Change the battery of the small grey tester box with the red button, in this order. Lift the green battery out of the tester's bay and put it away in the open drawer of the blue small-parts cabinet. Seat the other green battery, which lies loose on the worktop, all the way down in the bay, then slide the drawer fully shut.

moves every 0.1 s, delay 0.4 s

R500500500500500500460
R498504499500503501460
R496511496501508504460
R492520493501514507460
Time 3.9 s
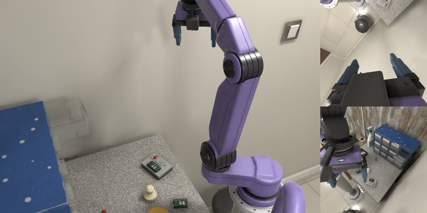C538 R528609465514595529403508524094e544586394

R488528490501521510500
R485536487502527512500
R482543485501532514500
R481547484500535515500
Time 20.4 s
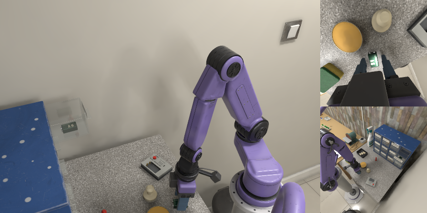C538 R518719403492600500493500600046e538597412

R500500500500500500460
R500500500500500500460
hold
R500500500500500500469
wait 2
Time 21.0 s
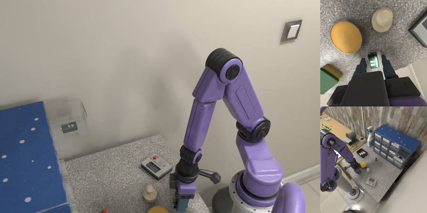C538 R518719403492600500494500600045e538597412

hold
R499489501
R498476503500502501500e517483513
R495466508500506500500e531480523
R491461515500510500500e536482528
R482470527500519501500e524489524
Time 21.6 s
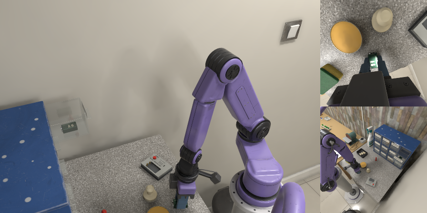C538 R518718403492600500493500600025e539595413

R475484540500528502500e506497517
R472494546500531501500e490500513
R471499546501532500500
R473505543501530499500
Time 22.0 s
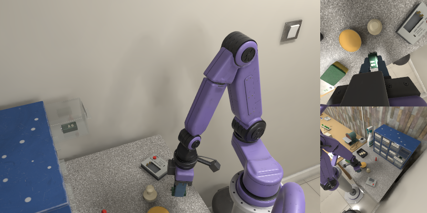C538 R514703408491600500506500600025e551588423

R477510539500527499500
R484515528500519500500e471508509
R490519517501512500500e472508506
R495516508501506500500
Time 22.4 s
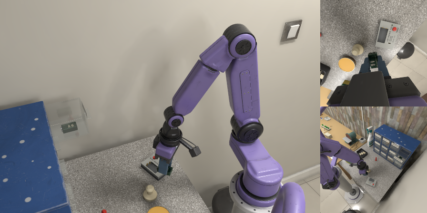C538 R501701429492600504555501584025e544590428

R497510504500502500500
hold
hold
R500500500
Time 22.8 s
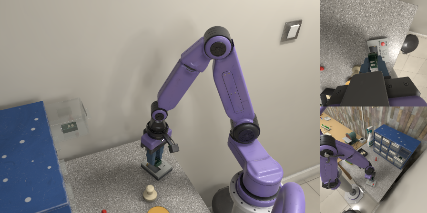C538 R496708438494600506571500570025e533593432

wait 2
R500505500
R500511499
R501512499
R500510500
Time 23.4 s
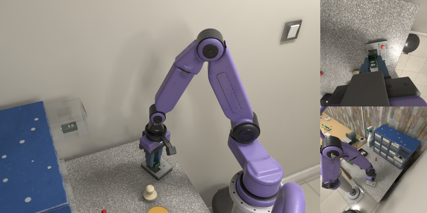C538 R496709438494600506571500570025e532594432

R500509500
R500509500
R500511500
R500512500
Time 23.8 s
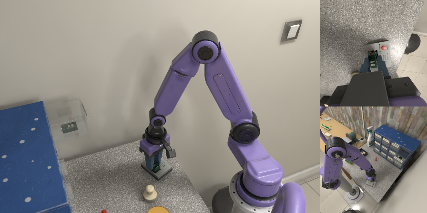C538 R496714438494600506571500570025e528596432

hold
hold
hold
R500505500
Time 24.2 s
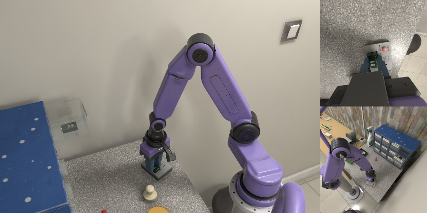C538 R496716438494600506571500570025e526597432

R500502500500501500519
R500501500
hold
hold
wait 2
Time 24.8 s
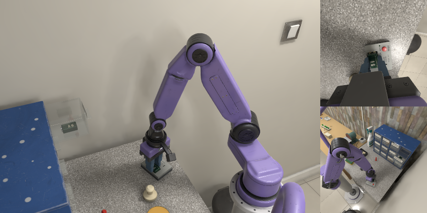C538 R496716438494600506572500570025e526597432

R500499500
hold
hold
hold
R500489500
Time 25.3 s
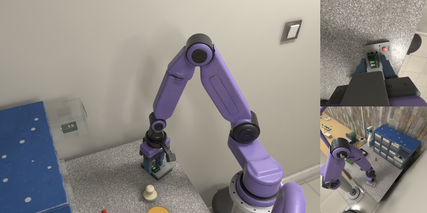C538 R496716438494600506572500570044e526597432

R499476501501499501500
R494465503502495505500
R488458505502489507476
R479457508502481506500
R472458510502474505500
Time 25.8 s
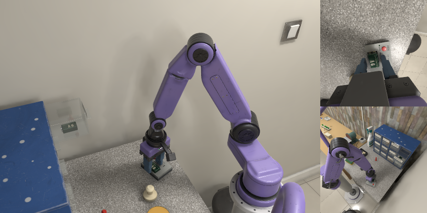C538 R496712438493600506572500570044e531594432

R469459512503471504500
R469459513504470504500
R469459512504470505500
R469459512504471505500
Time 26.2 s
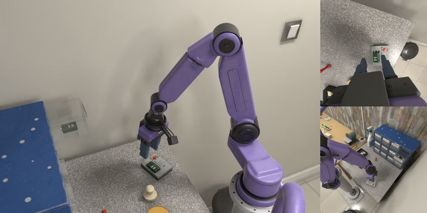C538 R488694441483598507554504584026e545589432

R469459512505471506500
R469460510505471506500
R466466502502474506500
R463473494498478505500
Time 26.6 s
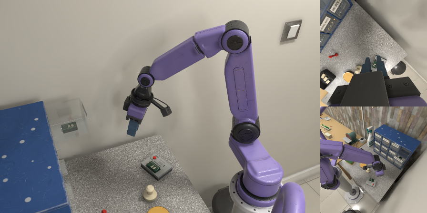C538 R475676446474597502512501599020e547588433

R466483488496485503500
R470491487496491502500
R475496488
R478499490
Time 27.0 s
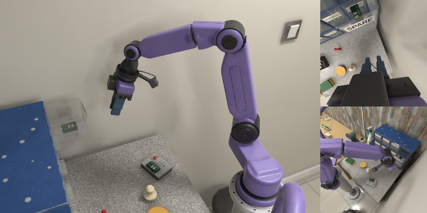C538 R460659448467594493471497596020e541590436

R479500491500500501500
R479501491
R476501490499500501500
R472500488499500502500
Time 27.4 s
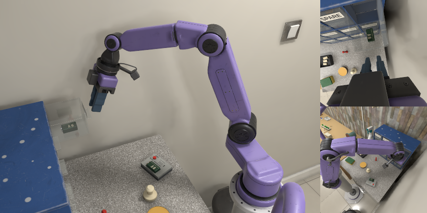C538 R446655443466593485460500592020e531593436

R470500487
R471500487
R476500489500500501500
R482500492499500502500
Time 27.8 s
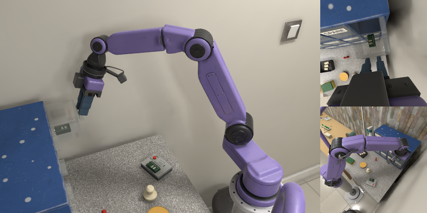C538 R437656439465592484459501591020e522597434

R486500494
R488500495
R490500496
R493500498
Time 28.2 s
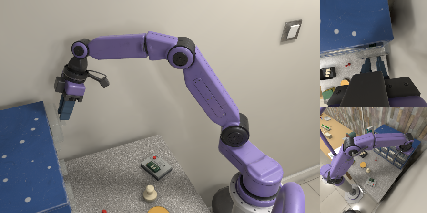C538 R426656433464592484459500591020e512601432

R496500498
hold
hold
R509500504501500500500
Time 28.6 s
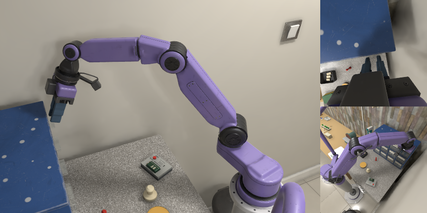C538 R421656431463591483459500591020e508603431

R519499508501500500540
R528496513503501500540
R534493517506502499540
R536490518508502499540
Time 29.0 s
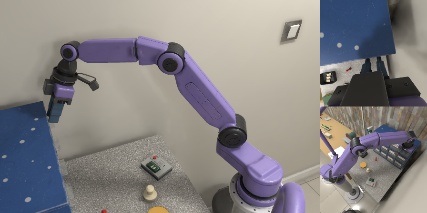C538 R422656432463591484459500591020e510602431

R535489517509501499536
R527491513507501499500
R518494509505501499500
R511497506503501499500
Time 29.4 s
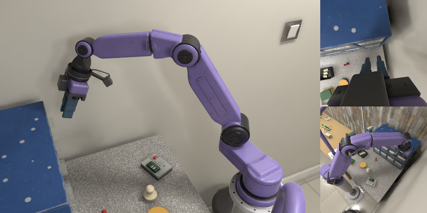C538 R436653438463592492462493592060e523595432

R507499504502500499500
R503499501
hold
hold
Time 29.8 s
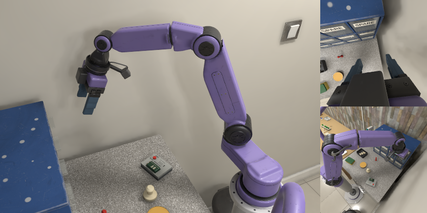C538 R445650443464593500463485592070e532592432

hold
hold
hold
hold
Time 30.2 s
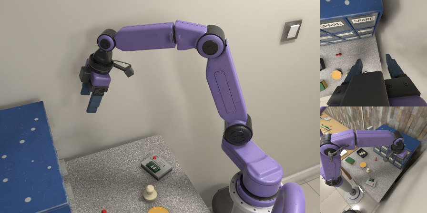C538 R445649443464593501462484591070e532591432

hold
hold
hold
hold
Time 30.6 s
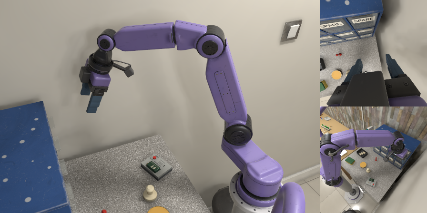C538 R445650443464593501462485591070e532591432

hold
hold
hold
hold
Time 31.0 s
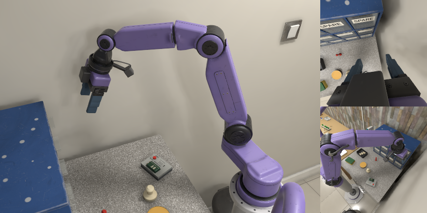C538 R445650443464593501462485591070e532591432

done
